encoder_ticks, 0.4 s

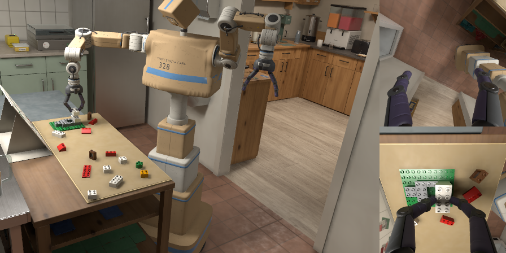R joints 97 66 -111 96 -75 1 -24, 347 -473 96, 0 -1 -100, -80 60 0, 24, tips 0 -20 145, 0 21 146. L joints 137 -2 93 94 84 47 -93, 300 500 383, 0 0 -100, 0 -100 0, 126, tips 0 75 146, 0 -74 147. Torso joints 595. Base. Camera 1877 733 831, -87 -30 -38, -36 93 9
3154,2805,780,3138,1197,2057,1770,24,0,-20,145,0,21,146,3609,2027,3109,3118,3008,2578,987,126,0,75,146,0,-74,147,595,0,0,2048

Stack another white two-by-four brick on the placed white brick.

3140,2797,778,3138,1213,2057,1750,9,0,10,129,0,-23,119,3610,2027,3109,3119,3008,2578,987,126,0,75,146,0,-74,147,595,0,0,2048
